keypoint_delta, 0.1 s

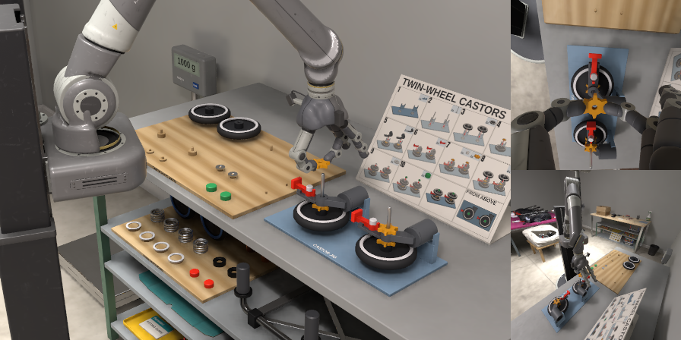R 152 742 1526, 4 100 4, 77 -6 63, 28, tips 0 -28 157, 30 111 167, 0 23 160, -30 110 168. Base. Camera 907, 0 44 90, 100 0 0

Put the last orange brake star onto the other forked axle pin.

R508503494512500508489502489t500502499i500500500m500497499r500500500
